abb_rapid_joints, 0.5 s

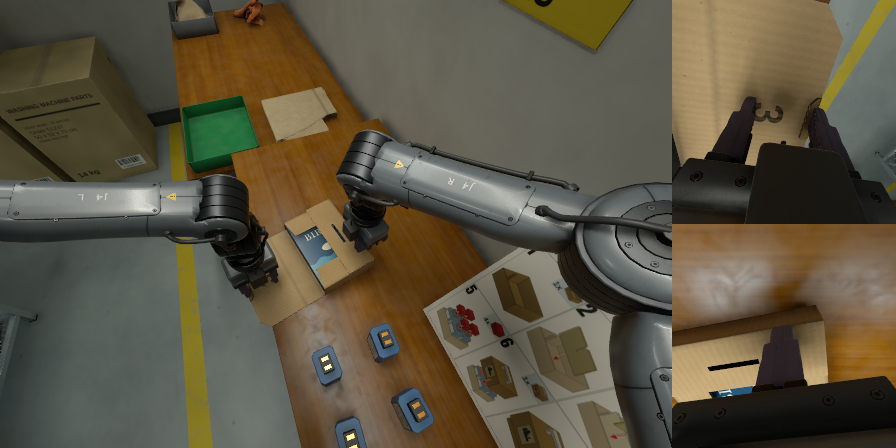R joints 105 1 -116 72 -70 22 31, 546 0 936, 0 0 -100, -76 -64 0, 0. L joints 108 39 -121 114 -69 6 22, 433 220 899, -3 4 -100, -65 76 5, 57. Torso joints 377. Base. Head 9 57. Camera 230 11 1498, 54 9 -84, 15 -99 0
T_ROB_R: MoveAbsJ [104.9,0.9,-115.6,71.9,-70.1,21.8,31.4], vmax, fine, tool0;
T_ROB_R: g_MoveTo 0.0;
T_ROB_L: MoveAbsJ [108.2,39.4,-121.0,113.5,-69.5,6.4,22.0], vmax, fine, tool0;
T_ROB_L: g_MoveTo 56.7;
Set_torso [377.4];
Set_base [0.0,0.0,0.0];
Set_head [8.9,56.7];

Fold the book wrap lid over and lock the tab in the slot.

T_ROB_R: MoveAbsJ [104.1,0.9,-115.7,72.2,-69.6,21.4,31.5], vmax, fine, tool0;
T_ROB_L: MoveAbsJ [107.8,42.6,-120.5,115.9,-66.3,3.2,21.5], vmax, fine, tool0;
T_ROB_L: g_MoveTo 55.1;
